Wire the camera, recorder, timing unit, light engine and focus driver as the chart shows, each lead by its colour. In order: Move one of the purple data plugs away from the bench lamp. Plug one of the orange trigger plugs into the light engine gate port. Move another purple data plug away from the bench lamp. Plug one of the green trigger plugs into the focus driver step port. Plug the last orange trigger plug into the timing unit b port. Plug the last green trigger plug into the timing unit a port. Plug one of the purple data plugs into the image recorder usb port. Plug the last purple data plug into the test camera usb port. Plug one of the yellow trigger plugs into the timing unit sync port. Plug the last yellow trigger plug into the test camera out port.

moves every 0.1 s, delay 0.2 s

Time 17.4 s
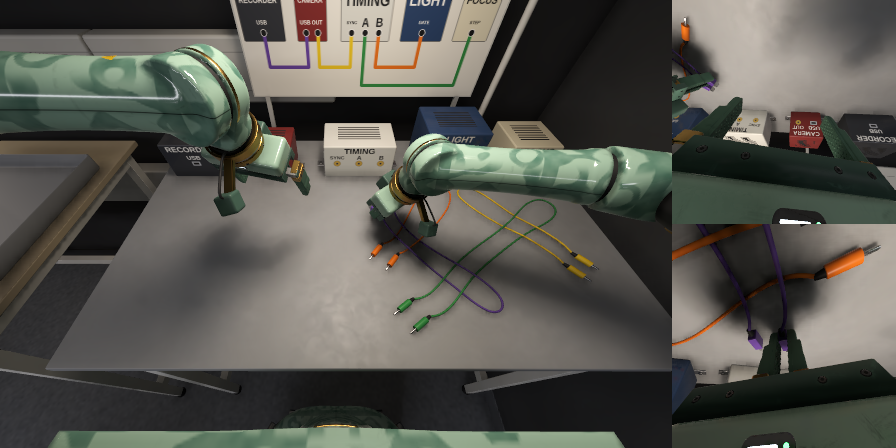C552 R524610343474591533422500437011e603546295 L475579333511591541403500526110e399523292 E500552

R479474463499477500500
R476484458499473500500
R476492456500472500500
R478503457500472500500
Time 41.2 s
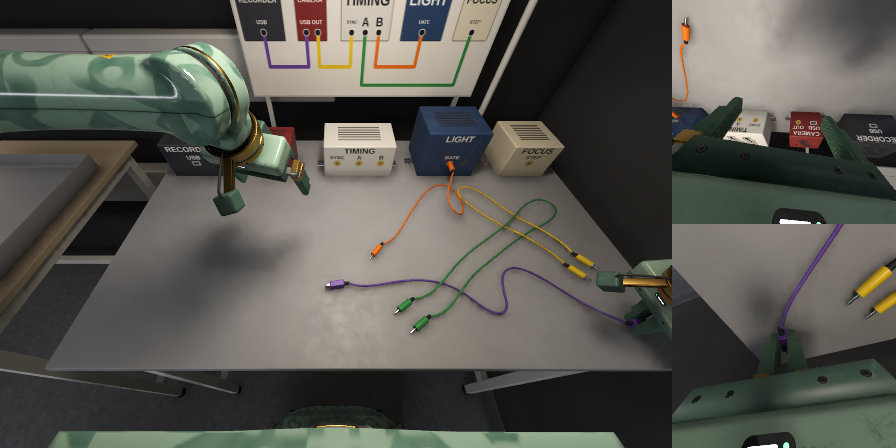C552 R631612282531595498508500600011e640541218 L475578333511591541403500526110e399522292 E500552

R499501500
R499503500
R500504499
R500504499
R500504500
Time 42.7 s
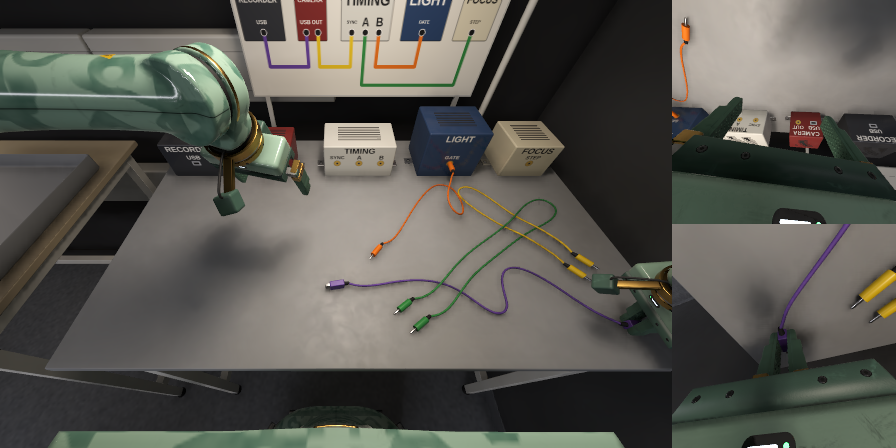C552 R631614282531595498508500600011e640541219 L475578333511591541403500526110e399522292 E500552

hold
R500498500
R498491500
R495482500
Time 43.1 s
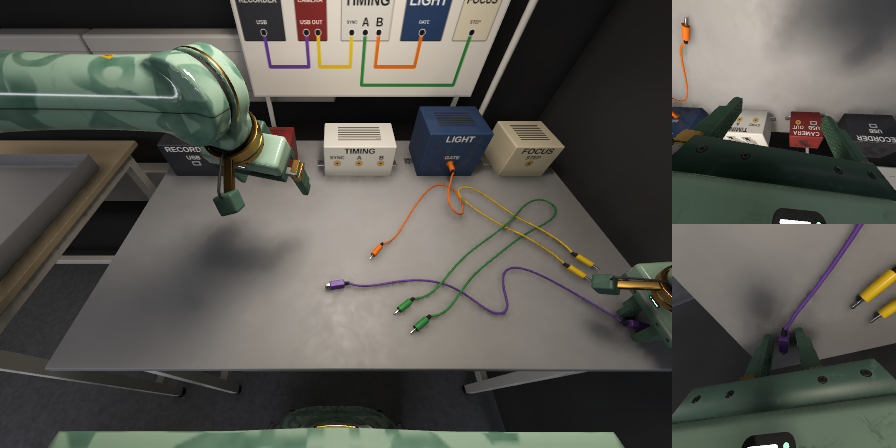C552 R631614282531595498508500600032e640541219 L475578333511591541403500526110e399522292 E500552

R493473500
R495467500
R505466501
R516469500e499502493
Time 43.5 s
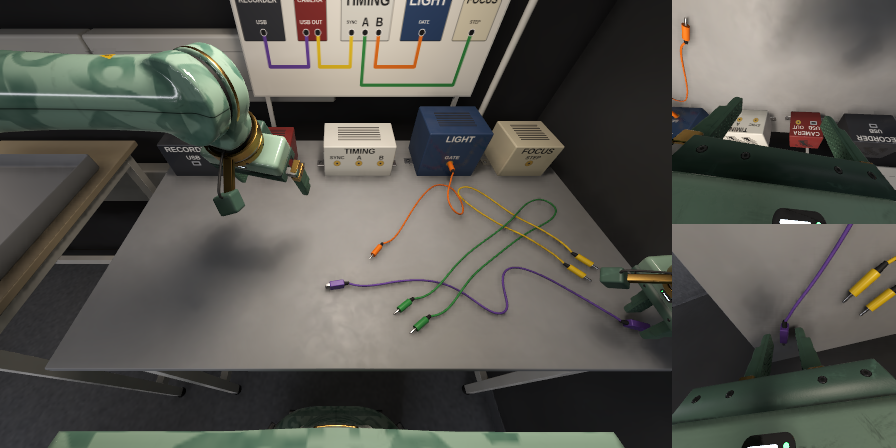C552 R629607282531595498508500600032e640540218 L475578333511591541403500526110e399522292 E500552

R521477500e498504493
R521485499
R517491500
R511494500
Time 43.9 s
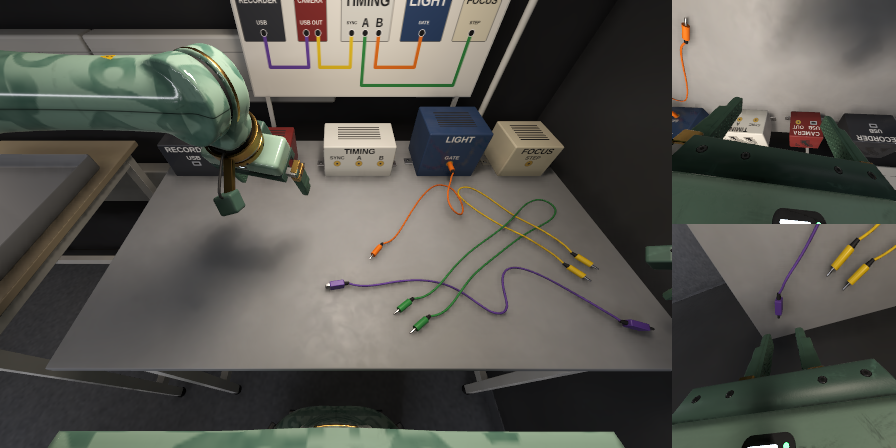C552 R634595283530595498508500600032e639541215 L475579333511591541403500526110e399523292 E500552

R506496499
R502498499
hold
hold
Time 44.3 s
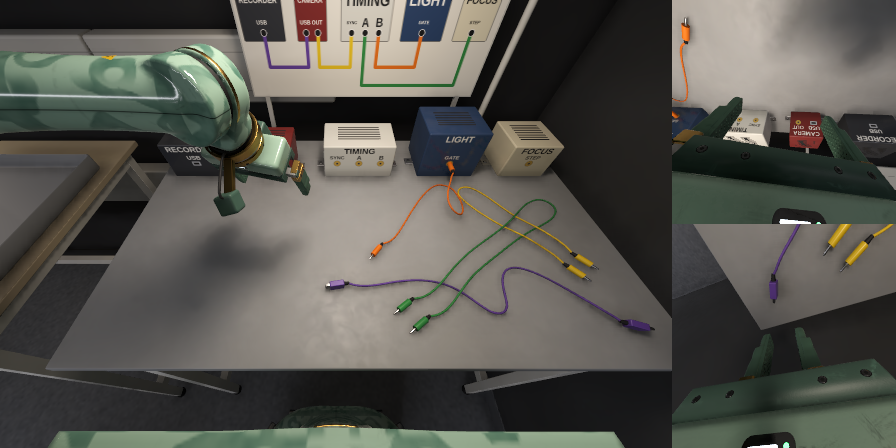C552 R639592283531595498507500600032e639541213 L475579333511591541403500526110e399523292 E500552

B500501500
B500510500
B500524500
B500537500
B500543501
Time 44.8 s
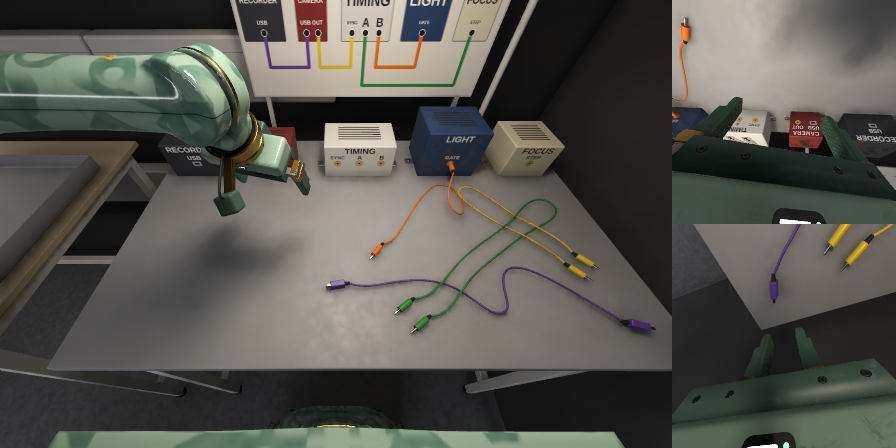C552 R639592283530595498508500600032e638541213 L475579333511591541403500526110e397523292 E500552

B500541501
B500533500
B500519500
hold
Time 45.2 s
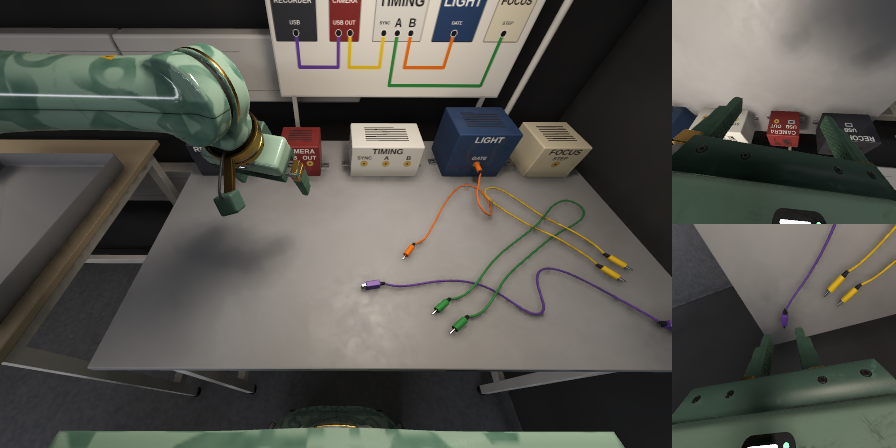C552 R639591283531595498508500600032e640541213 L475579333511591541403500526110e400523292 E500552

hold
hold
hold
hold
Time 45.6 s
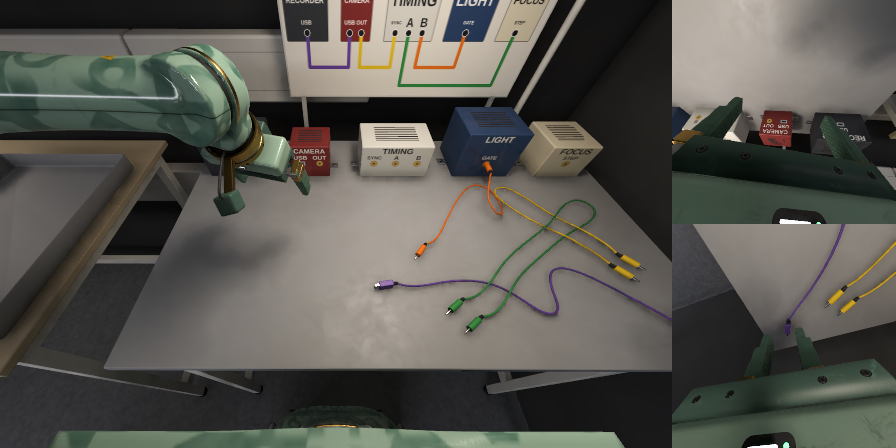C552 R639592283531595498508500600032e639541213 L475579333511591541403500526110e398523292 E500552

hold
hold
hold
R498498501499497500500
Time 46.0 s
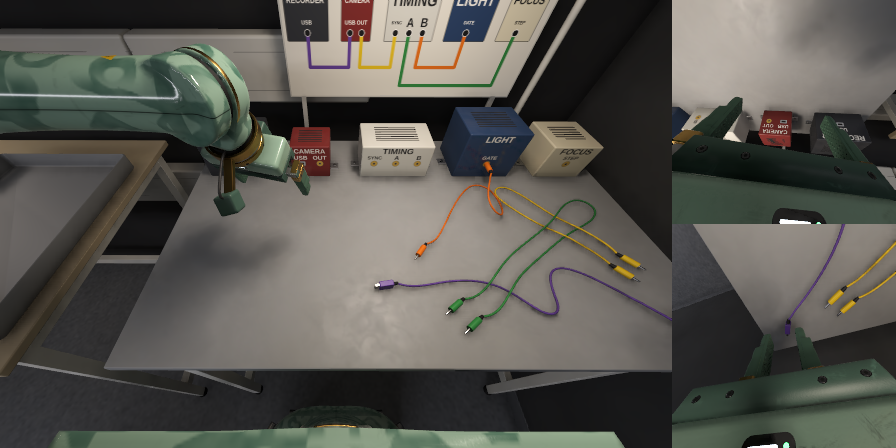C552 R639592283531595498508500600032e639541213 L475579333511591541403500526110e399523292 E500552

R496498503498492501500
R494497505496488501500
R492495507495483501500
R489495510493478502500e502493511
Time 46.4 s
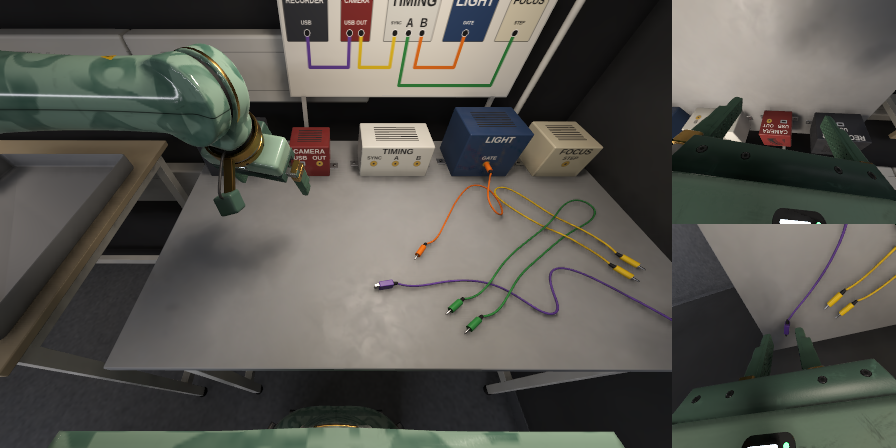C552 R638592283530595498502501600032e639541214 L475579333511591541403500526110e399523292 E500552

R485495511492473502500e502490515 Le500499500
R481495513491469503500e502491517
R478496514490465504500e501495518
R475496514489461505500e500496521
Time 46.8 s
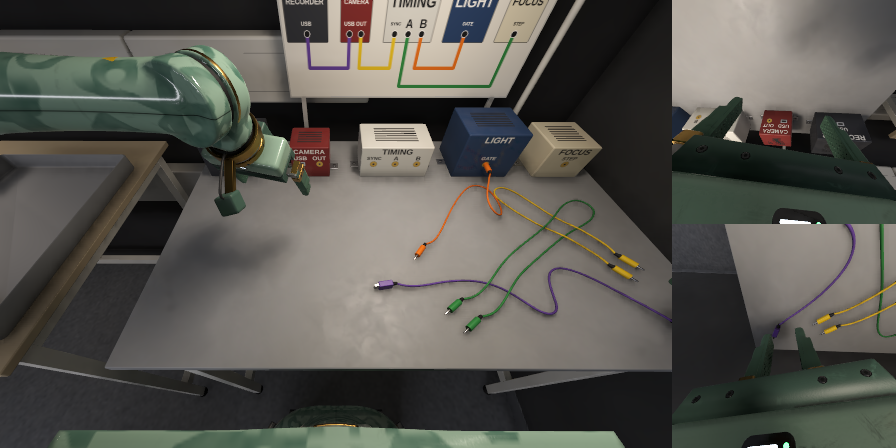C552 R634590288529596498470511595032e640538219 L475579333511591541403500526110e399523292 E500552

R471498514489458506500e501498523
R466498514489455507500e500499525
R463499513489452509500
R460501511489450510500
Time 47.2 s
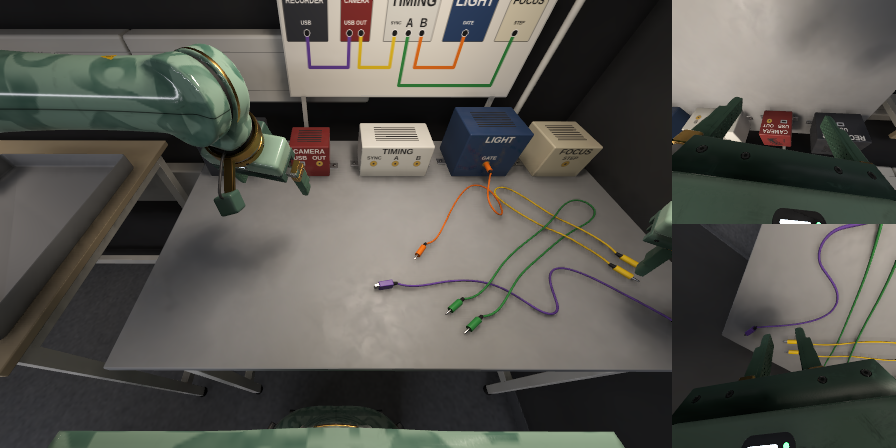C552 R623588293523597498423519560032e641536228 L475579333511591541403500526110e399522292 E500552

R458503509490448511500e497504526
R456503506492448513500
R455503503493448515500e495515524 Le500501499
R454502501495448516500e494519523
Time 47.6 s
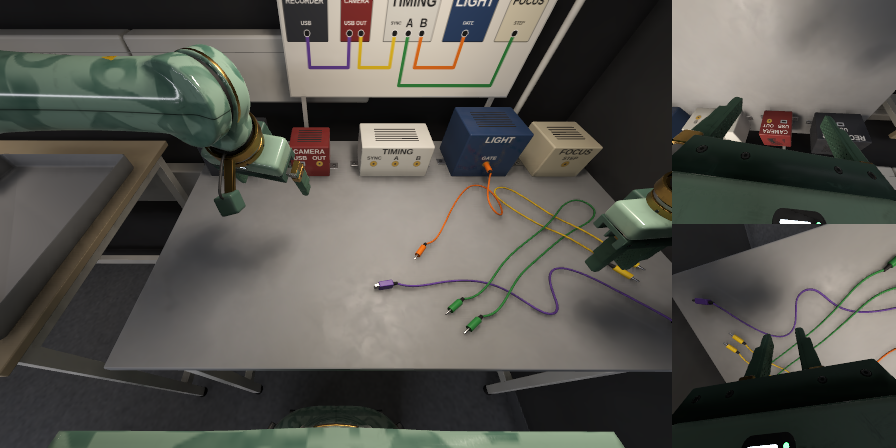C552 R606589298510599495401510488032e640536240 L475579333511591541403500526110e399522292 E500552

R453503497496447518500e492521523
R456501495498450518500e492519520
R460500494500454519500e493520515
R462498493501458519500e492519514
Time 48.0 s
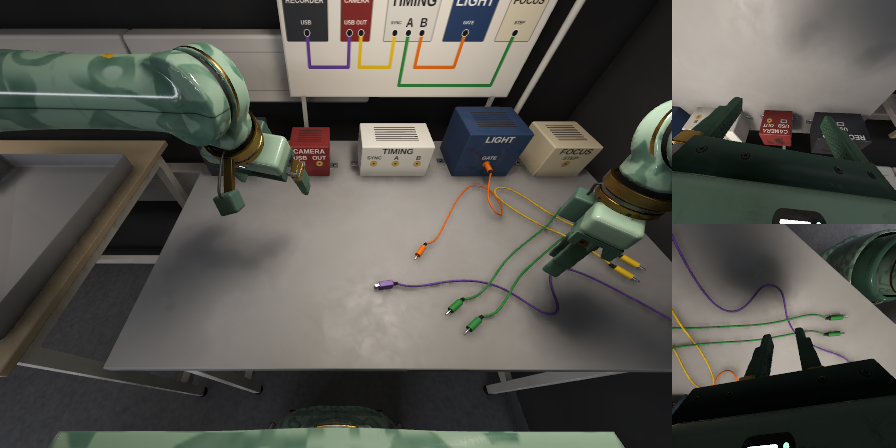C552 R586590298493599488439486422032e637543250 L475579333511591541403500526110e399522292 E500552

R466497492502462519500e492519512
R470497491503465519500e493519508
R473496491504469518500e493518507
R477496492504473516500e494516505
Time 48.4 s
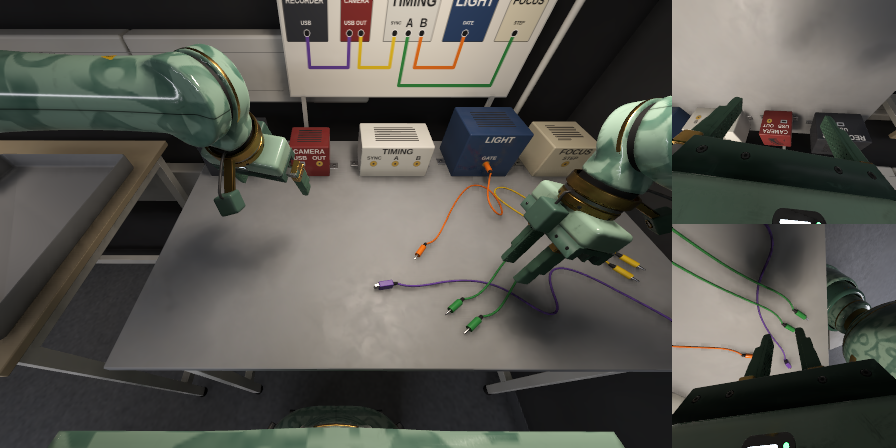C552 R569589295475595479503479402032e634552257 L475579333511591541403500526110e399522292 E500552

R482496493504478514500e494514504
R486496494504482512500
R489497495503487510500
R492498496502491507500
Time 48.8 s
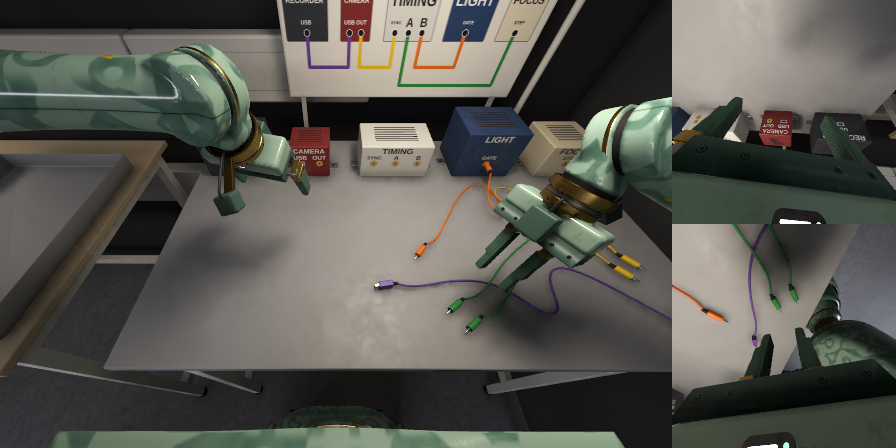C552 R560588292462588472546491411032e631559259 L475579333511591541403500526110e399522292 E500552

R496498498
R498499499500499501500
hold
hold
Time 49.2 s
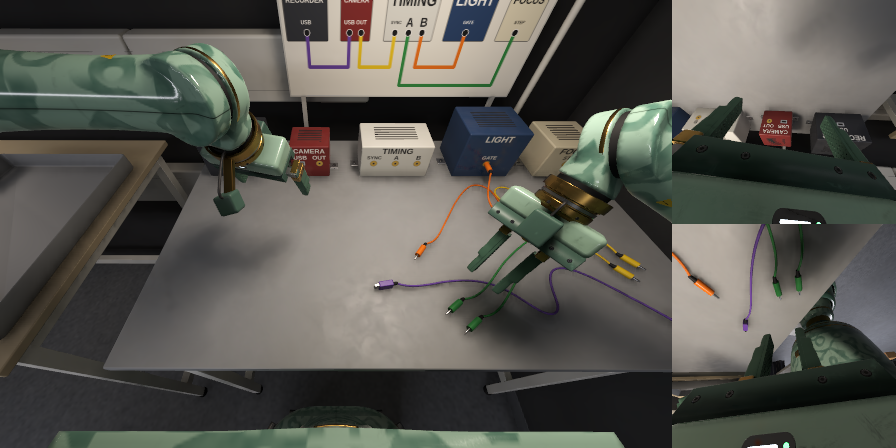C552 R556586290457585469558500419032e630561260 L475579333511591541403500526110e399522292 E500552

R500501499
R500508499
R501517499
R501527500
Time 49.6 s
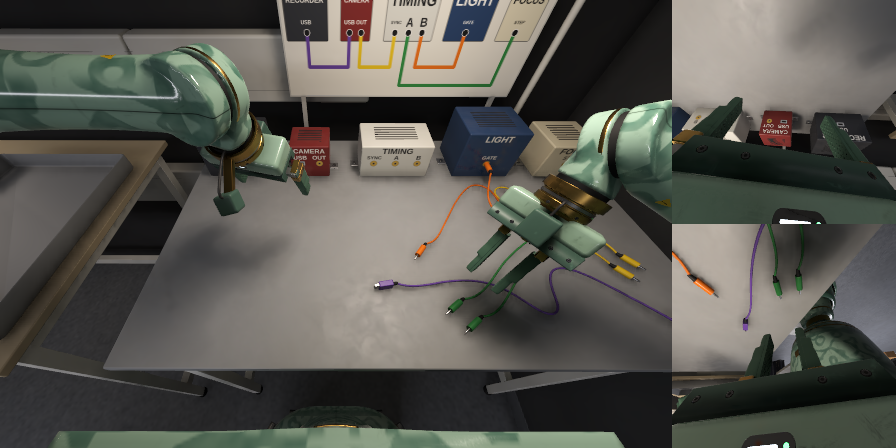C552 R556587290457585469559500419032e630562260 L475579333511591541403500526110e399522292 E500552

R501534500501499500500
R500533499
R500528499e495517491
R500520500e495514494
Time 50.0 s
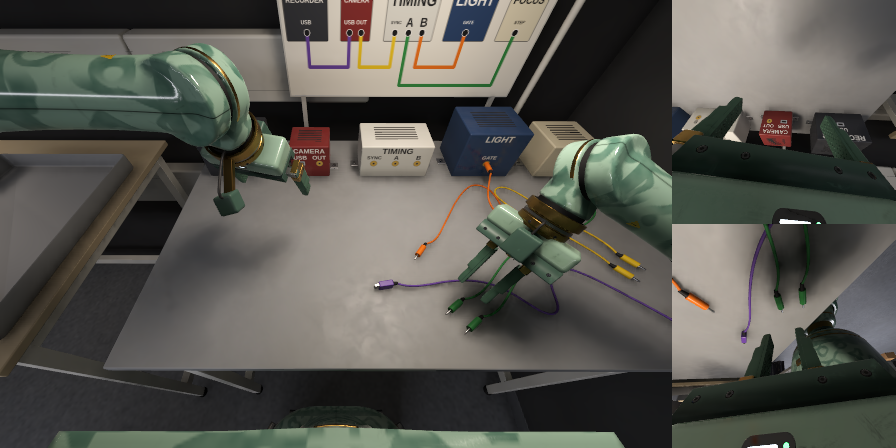C552 R556598290457585468559500419032e629567257 L475579333511591541403500526110e399522292 E500552

R500513500
R500506500
hold
hold
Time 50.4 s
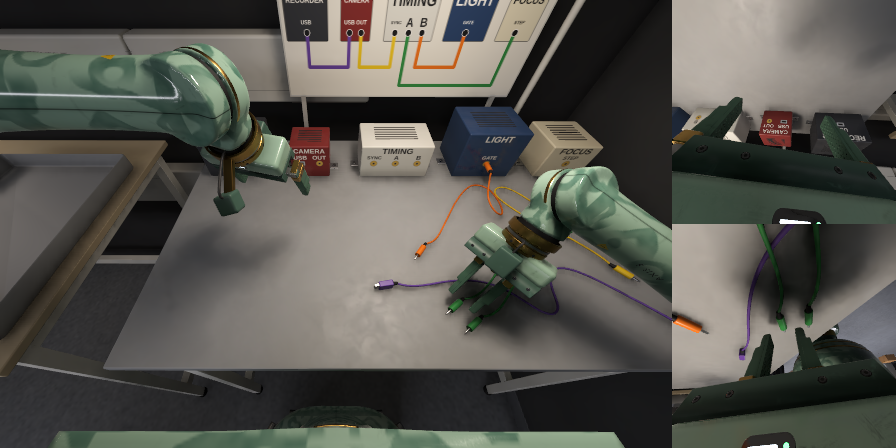C552 R556607290457585469559500419032e627573254 L475579333511591541403500526110e399522292 E500552

R500500499
R499502499
R499504499
R498505499500501499500
R498505499
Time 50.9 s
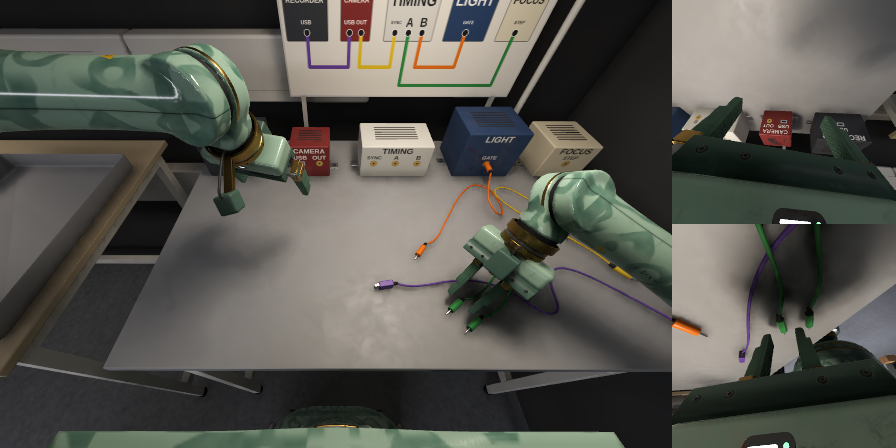C552 R556608290457585469559500419032e627573254 L475579333511591541403500526110e399522292 E500552

R499505499
R500505499
R499505499
R499505499
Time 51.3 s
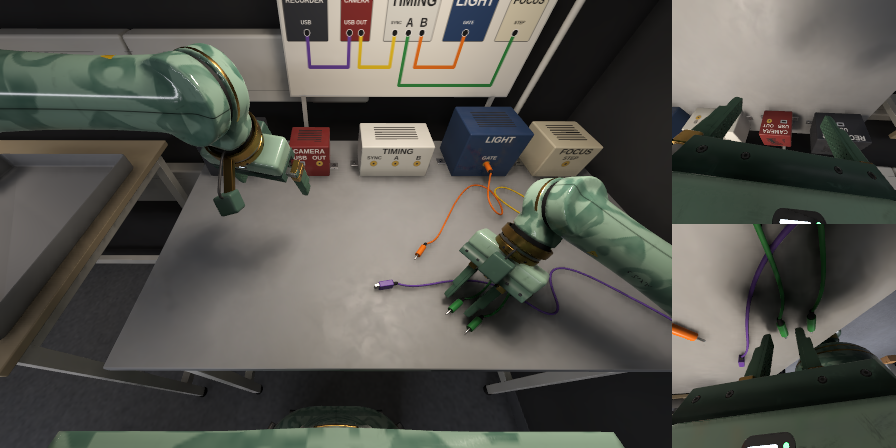C552 R555611290457585469558500419032e626575253 L475579333511591541403500526110e399522292 E500552

R500505499
R500505500
R500505500
R500505499
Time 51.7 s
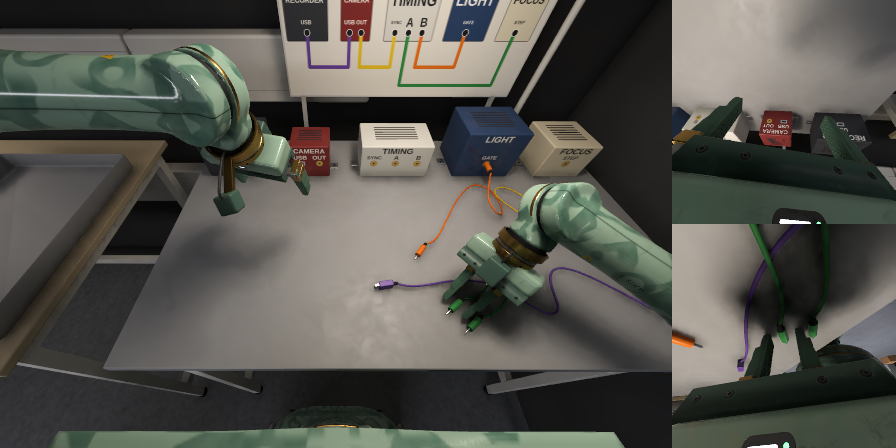C552 R555613290457585469558500419032e626576252 L475579333511591541403500526110e399522292 E500552

R500500500
hold
hold
hold
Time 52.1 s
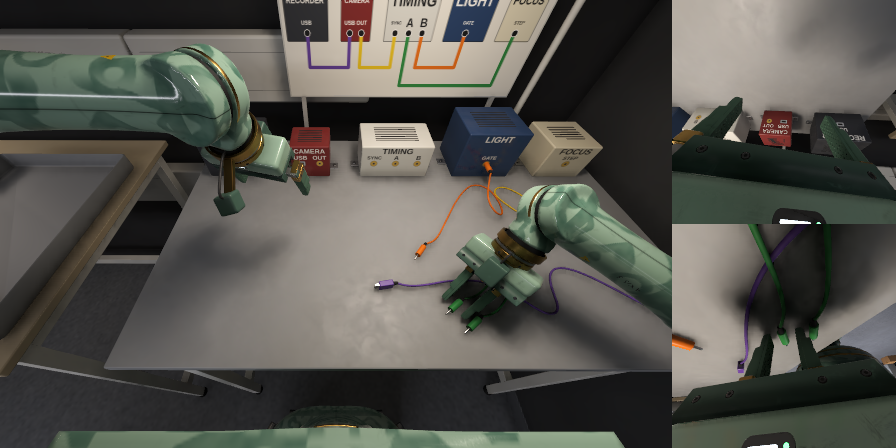C552 R555614290458585469558500419032e626576253 L475579333511591541403500526110e399522292 E500552

hold
hold
R499500499500500500468
hold
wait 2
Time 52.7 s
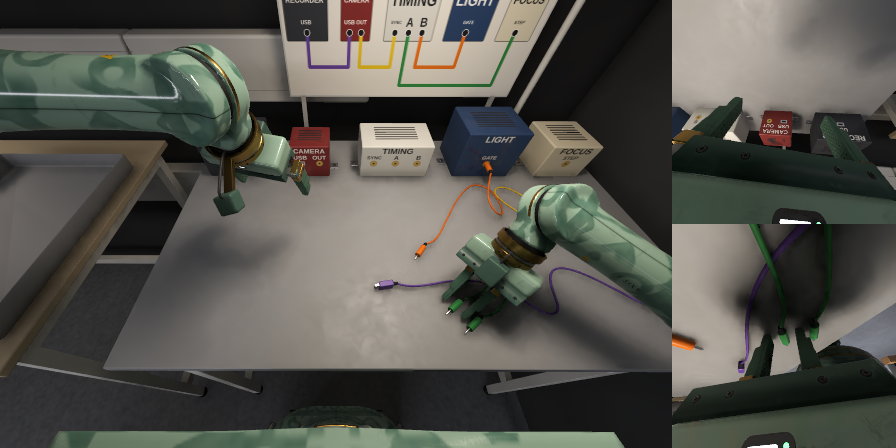C552 R555614290458585469558500419032e626576253 L475579333511591541403500526110e399522292 E500552

hold
hold
R500488499
R503475501500502500500
R513468510500509500500
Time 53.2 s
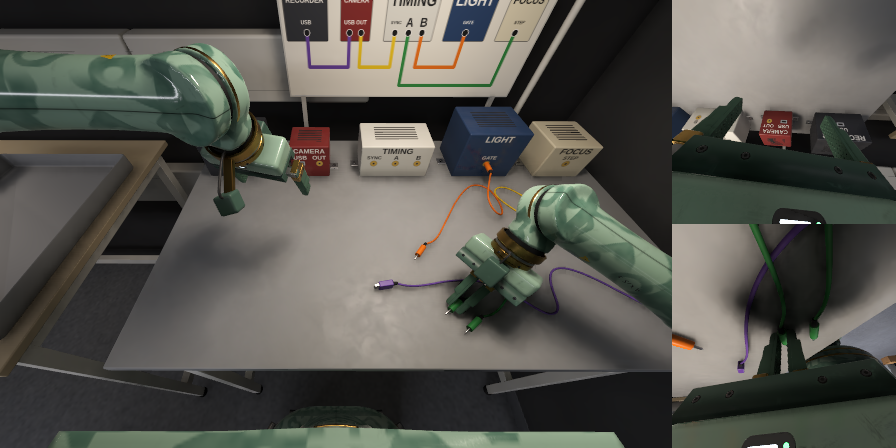C552 R555613290457585469558500419010e626576253 L475579333511591541403500526110e399522292 E500552

R526468519500517501500
R538476527500525501500
R546485533500530500500
R549492536500531500500e512479480
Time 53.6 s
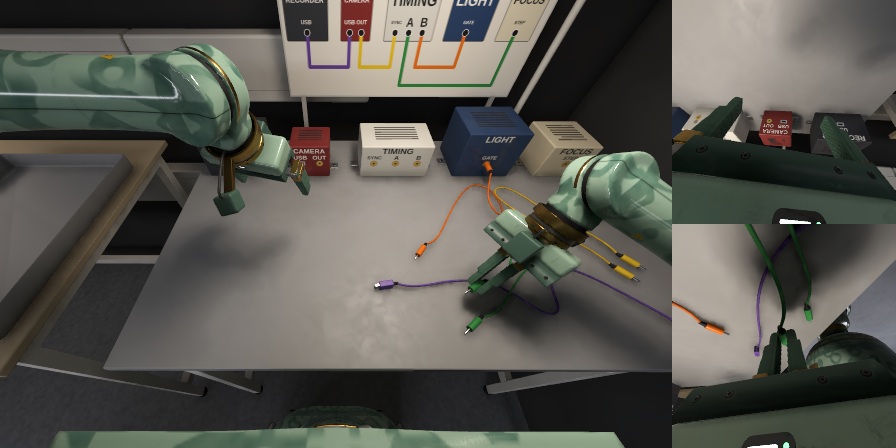C552 R563600296452585478543500410010e631567252 L475579333511591541403500526110e399522292 E500552

R550496536501532500500e509483482
R551499536501532500500
R552499536501532500500
R552499537501533499500
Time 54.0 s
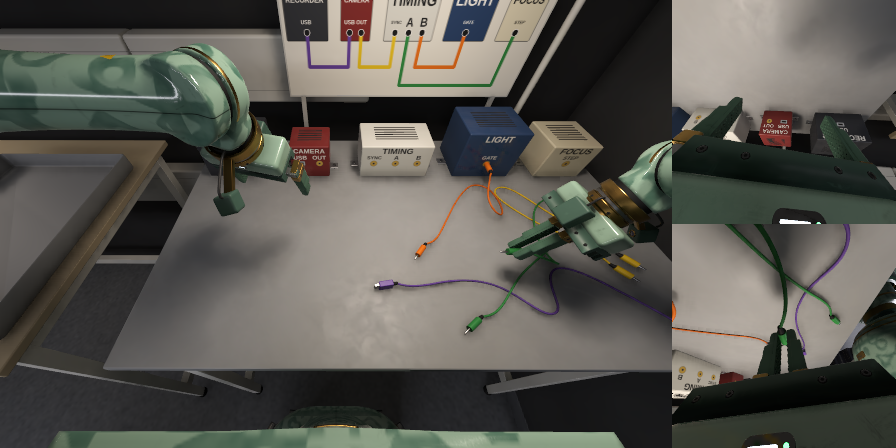C552 R584597311447585502496500400010e637557243 L475579333511591541403500526110e399522292 E500552

R552500536500533499500
R552500536500532499500
R553500536501533499500
R554500536501533499500
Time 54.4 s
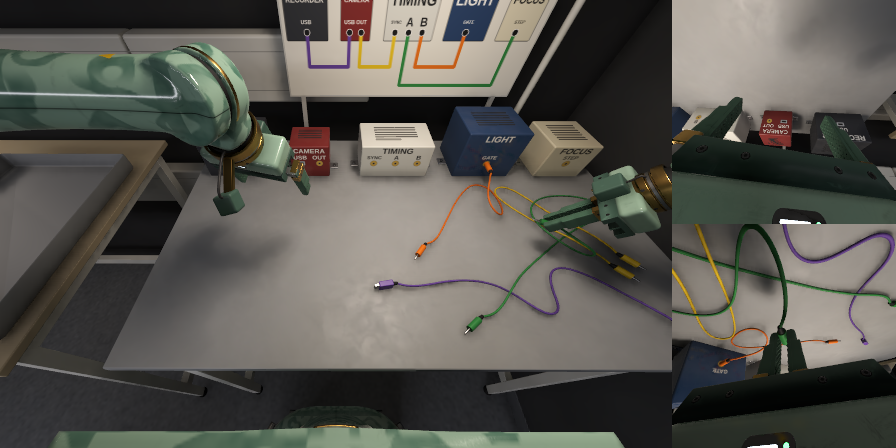C552 R607597327454585525451499413010e638553241 L475578333511591541403500526110e399522292 E500552

R554500535501533500500
R554500535501533499500
R554501536500533499500
R554502538500533499500
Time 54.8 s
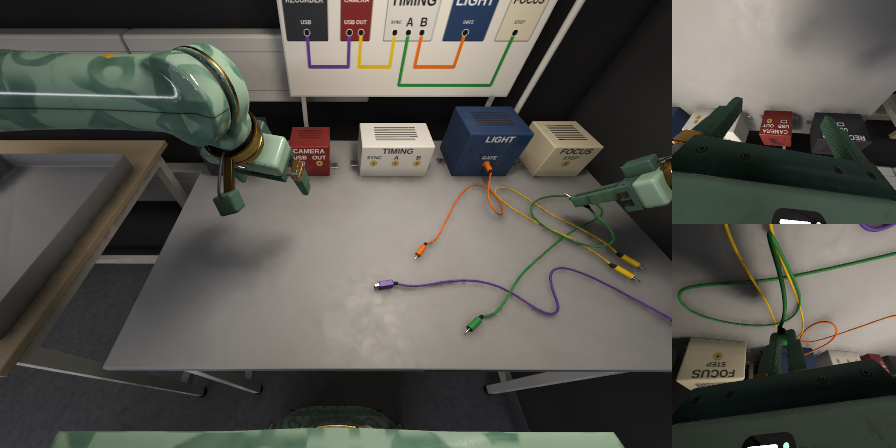C552 R630597343471585544416499446010e636556246 L475578333511591541403500526110e399522292 E500552

R551503539501531499500
R540505536501525498500
R526506531500517498500
R513506524500509498500
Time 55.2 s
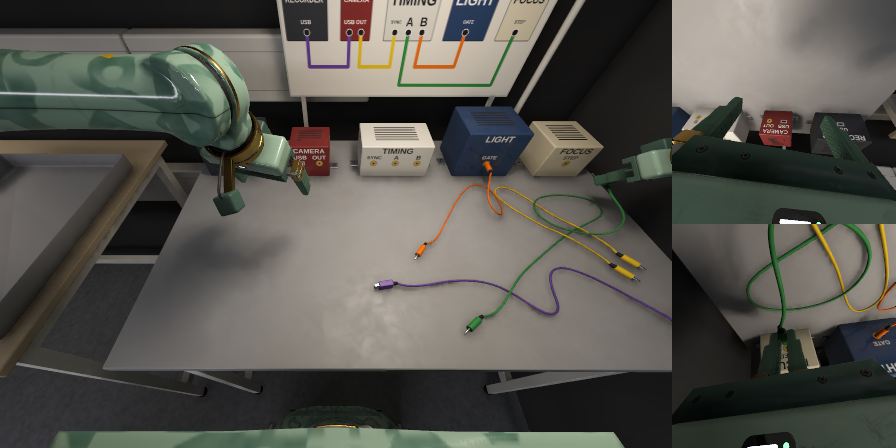C552 R652598359492585553401498488010e629560262 L475578333511591541403500526110e399522292 E500552

R503505517
R499503509500501499500
hold
hold
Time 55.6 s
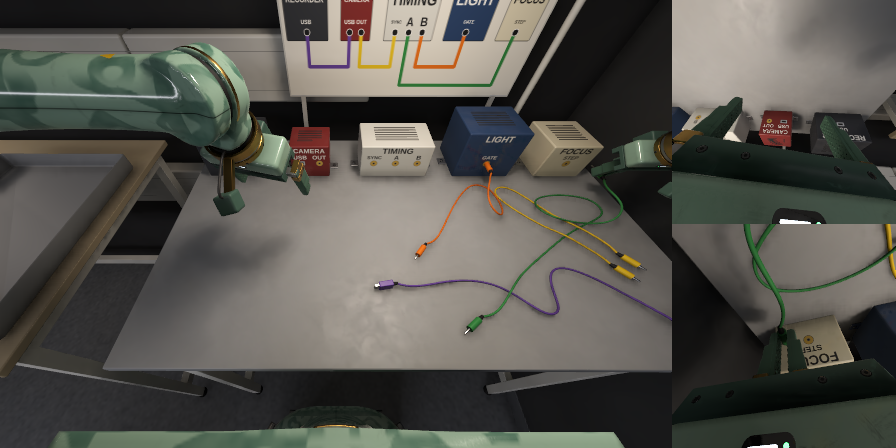C552 R658600369500585553400500500010e621556276 L475578333511591541403500526110e399522292 E500552

hold
hold
R497500501
R495501501
R495501501
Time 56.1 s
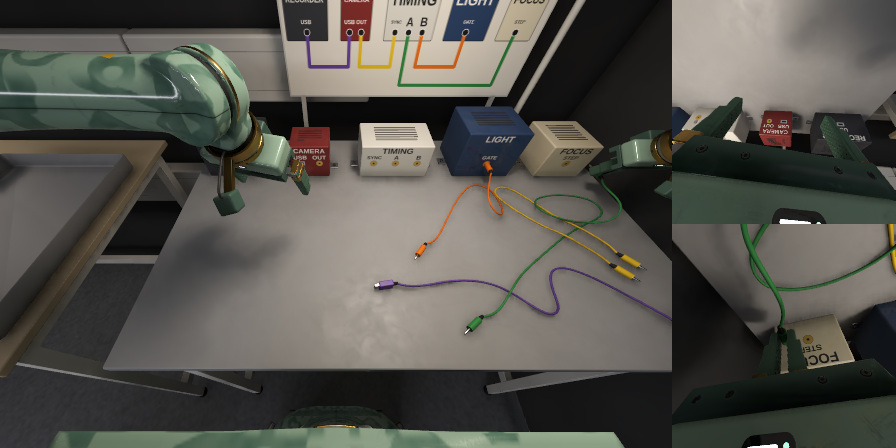C552 R657601369500585553400500500010e620556277 L475578333511591541403500526110e399522292 E500552

R495501501
R494501501499499500500
R494501501
R495501501
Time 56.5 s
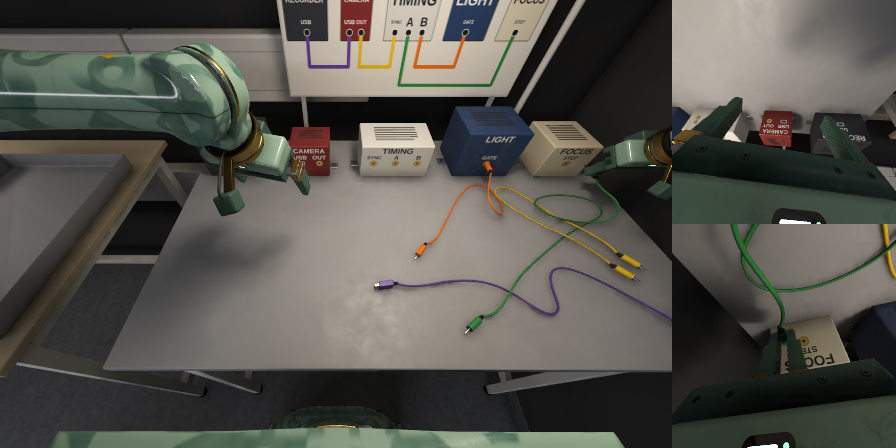C552 R655601370500585553400500500010e620557277 L475578333511591541403500526110e399522292 E500552

R495502501
R495502501
R495501501
R495501501
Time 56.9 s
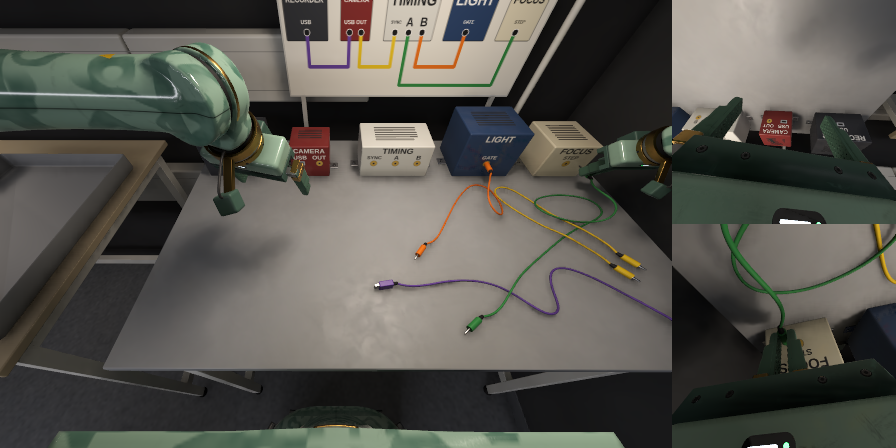C552 R653602370500585552400500499010e620558277 L475578333511591541403500526110e399522292 E500552

R495501501
R495501502
R495501502
R496501503
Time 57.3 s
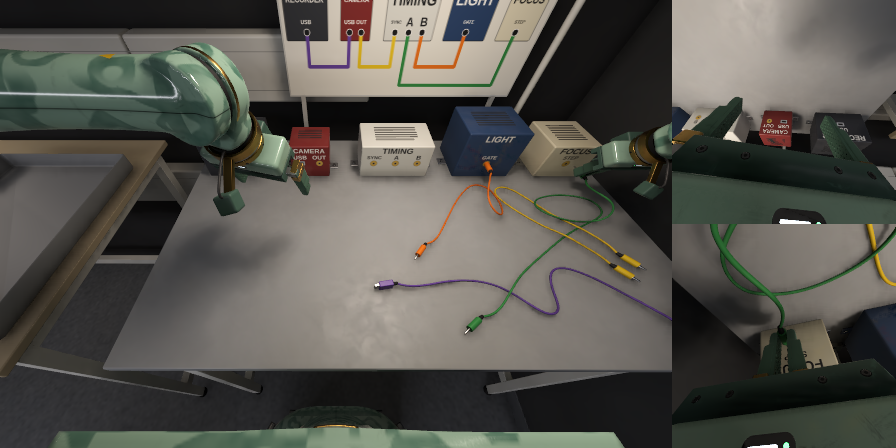C552 R651603371500585552400500499010e620559277 L475578333511591541403500526110e399522292 E500552

R496501503499500500500
R497500504
R498500505
R499500505
